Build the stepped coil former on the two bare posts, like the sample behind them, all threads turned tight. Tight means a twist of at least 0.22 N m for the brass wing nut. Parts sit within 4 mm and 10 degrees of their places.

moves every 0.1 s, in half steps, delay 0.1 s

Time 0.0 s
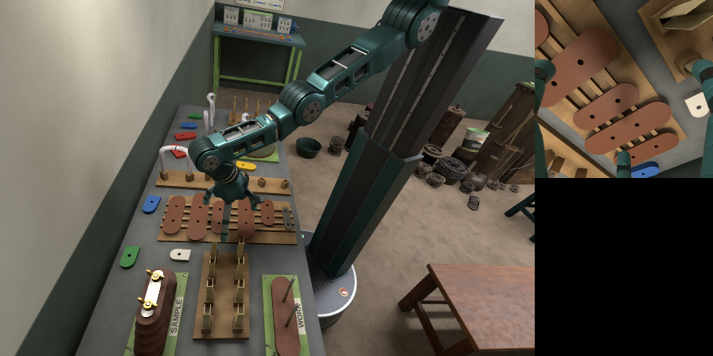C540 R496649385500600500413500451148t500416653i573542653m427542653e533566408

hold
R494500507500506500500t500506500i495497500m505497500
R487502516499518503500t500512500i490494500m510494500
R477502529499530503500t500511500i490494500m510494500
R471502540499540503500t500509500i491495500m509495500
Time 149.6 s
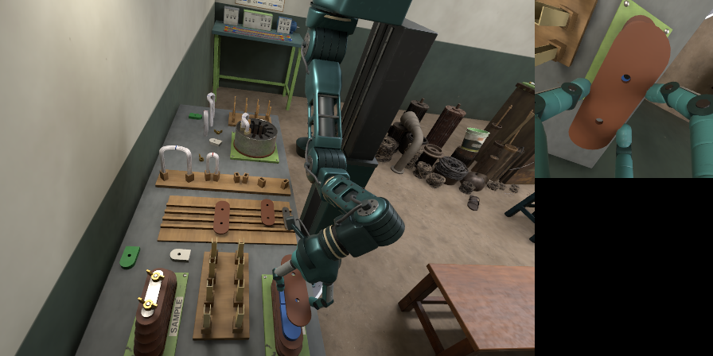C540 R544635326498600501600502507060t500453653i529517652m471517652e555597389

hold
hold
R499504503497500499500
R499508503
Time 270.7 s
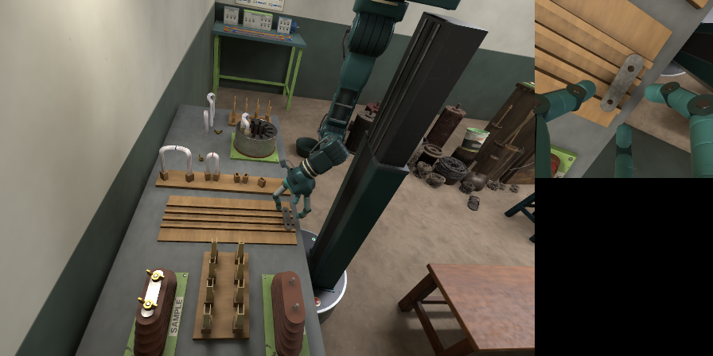C540 R546655405500600500600500509055t500460653i529517652m471517653e580616468

Rt500506500
Rt500506500
Rt500506500
Rt500505500
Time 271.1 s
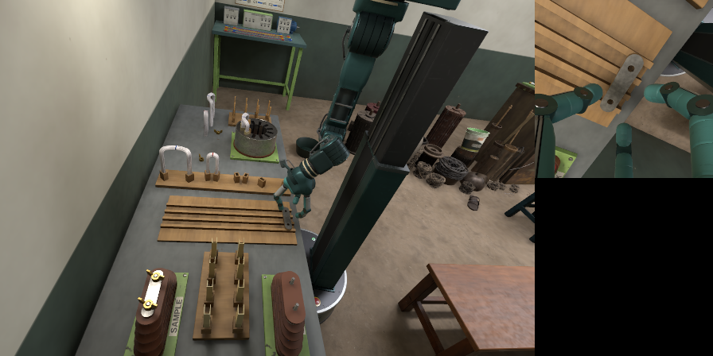C540 R546655405500600500600500509049t500467653i529517652m471517653e580616468

hold
hold
R500530500
R500556500
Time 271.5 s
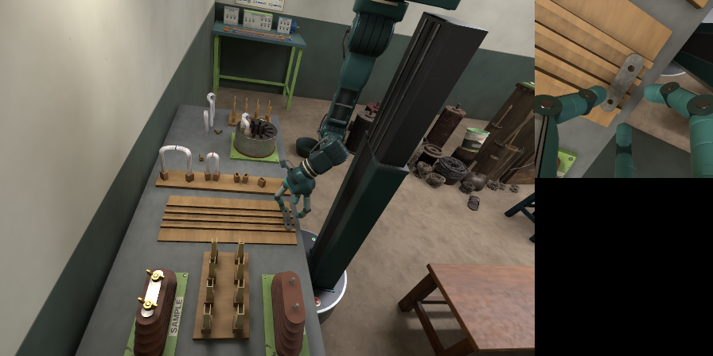C540 R546657405500600500600500509047t500470653i529517652m471517653e580616468

R500554500
R500534500
R500524500
R500518500
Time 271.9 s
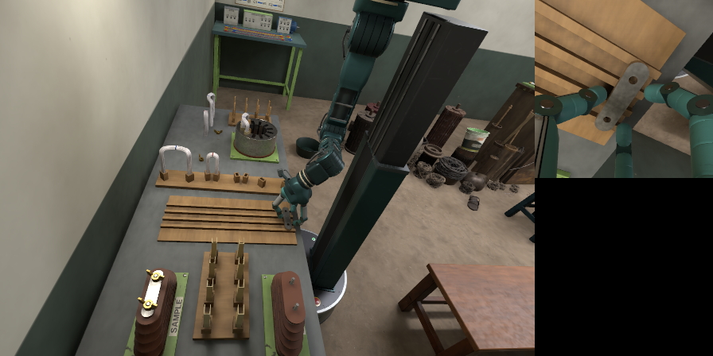C540 R546666405500600500600500509047t500470653i529517652m471517653e581616470

R500510500
hold
R500500500
hold
Rt500503501
hold
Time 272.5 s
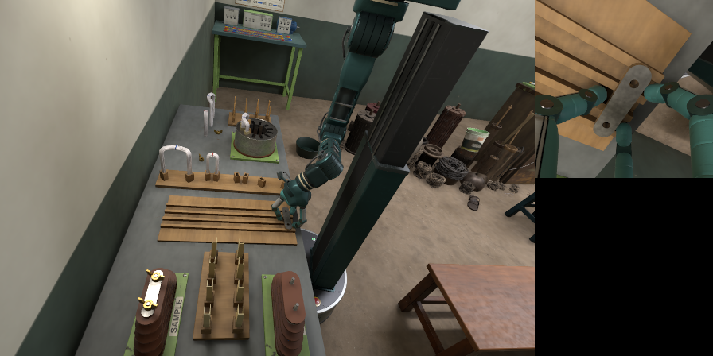C540 R546667405500600500600500509047t500471653i529517652m471517653e581616470

Rt500503501
Rt500503501
Rt500504500
Rt500505500
